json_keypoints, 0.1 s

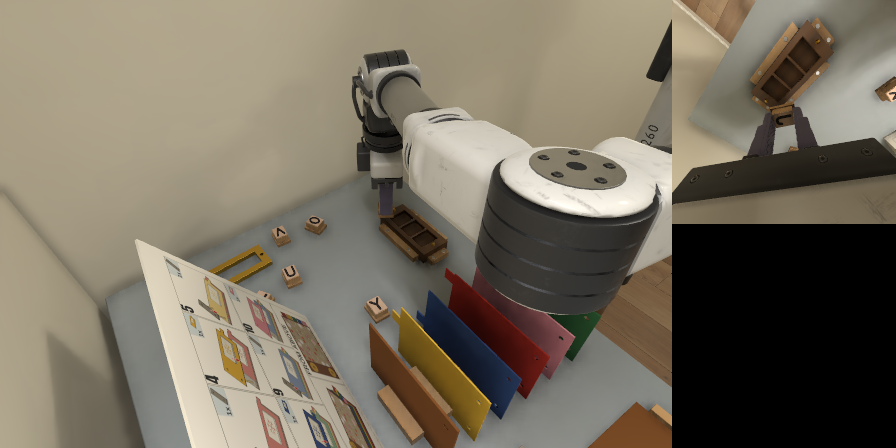R 475 -367 869, 0 0 -100, 59 81 0, 26. Base. Camera 812 63 1350, -34 -63 -70, -83 55 -8
{"arm": {"points": [475.2, -366.7, 989.2, 462.0, -385.3, 869.2, 489.0, -348.4, 869.2]}, "base": [0.0, 0.0, 0.000]}

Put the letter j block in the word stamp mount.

{"arm": {"points": [465.2, -363.9, 986.2, 456.7, -368.9, 866.2, 474.2, -359.3, 866.2]}}
